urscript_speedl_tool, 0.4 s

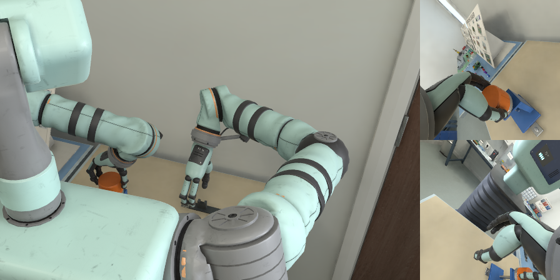R -19 745 729, -2 100 0, -47 -1 -88, 50, tips 12 8 105, 18 70 105, 3 70 106. L -228 784 802, -1 100 0, 92 1 -39, 51, tips 17 -7 105, 18 -71 106, 2 -71 106. Base. Camera 931, 1 63 78, 100 -1 0

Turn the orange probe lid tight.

speedl(in_tool([0.000, 0.001, 0.000, 0.00, 0.00, 0.00]), a=5) # right
rq_move(96) # right
set_thumb([0.000, 0.000, 0.000]) # right
set_index([0.000, 0.000, 0.000]) # right
set_middle([0.000, 0.000, 0.000]) # right
speedl(in_tool([-0.002, 0.001, 0.001, 0.00, 0.00, 0.00]), a=5) # left
rq_move(58) # left
set_thumb([-0.004, 0.022, 0.000]) # left
set_index([0.001, -0.022, 0.000]) # left
set_middle([0.000, -0.017, 0.000]) # left
set_base([0.000, 0.000, 0.000])
